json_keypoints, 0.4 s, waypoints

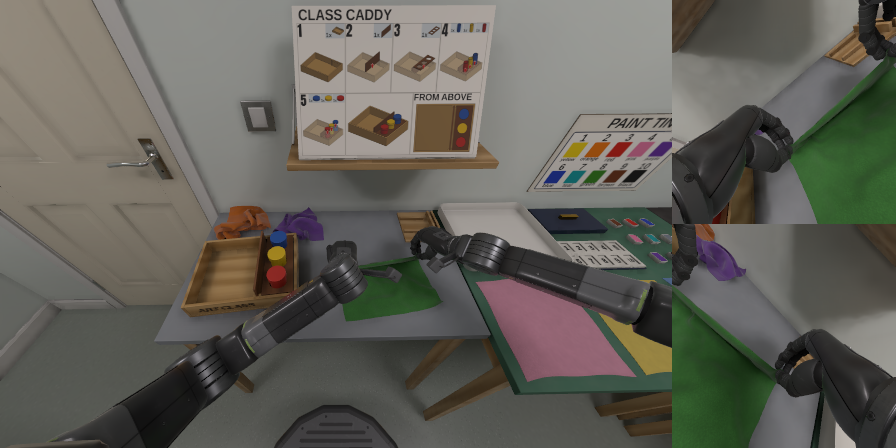R 530 -248 64, 22 8 -97, 91 34 23, 0, tips 15 41 122, 23 56 124, 6 54 124, -10 43 56, -22 42 51. L 484 -34 65, 23 0 -97, -97 2 -23, 0, tips 16 -43 122, 23 -56 124, 6 -54 124, -11 -43 56, -22 -42 51. Base. Head 0 42. Camera 94 -2 612, 72 0 -70, 0 -100 0
{"right": {"points": [503.9, -257.1, 181.1, 521.1, -251.1, 62.1, 539.3, -244.2, 66.7], "thumb": [15.4, 41.5, 122.1], "index": [22.7, 55.5, 124.3], "middle": [5.9, 54.3, 123.9], "ring": [-10.0, 43.1, 56.1], "little": [-21.7, 42.0, 50.9]}, "left": {"points": [456.7, -34.3, 181.9, 474.1, -33.8, 62.8, 493.6, -34.2, 67.3], "thumb": [15.9, -42.5, 122.0], "index": [23.4, -55.6, 124.2], "middle": [5.8, -54.2, 123.7], "ring": [-10.6, -43.3, 55.7], "little": [-22.1, -41.9, 51.0]}, "base": [0.0, 0.0, 0.000], "head": [-0.001, 0.732]}

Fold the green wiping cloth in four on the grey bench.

{"right": {"points": [494.8, -259.3, 182.9, 514.2, -252.1, 64.3, 532.3, -245.1, 69.4], "thumb": [15.6, 44.4, 121.1], "index": [23.1, 54.3, 123.2], "middle": [5.8, 52.9, 123.3], "ring": [-10.1, 43.3, 55.9], "little": [-21.3, 41.5, 51.1]}, "left": {"points": [447.5, -35.5, 184.2, 466.7, -35.1, 65.3, 486.6, -35.7, 70.3], "thumb": [16.0, -45.0, 121.1], "index": [22.8, -54.5, 124.0], "middle": [5.7, -53.6, 123.5], "ring": [-10.8, -43.6, 55.5], "little": [-21.4, -41.1, 51.2]}, "base": [0.0, 0.1, 0.000]}
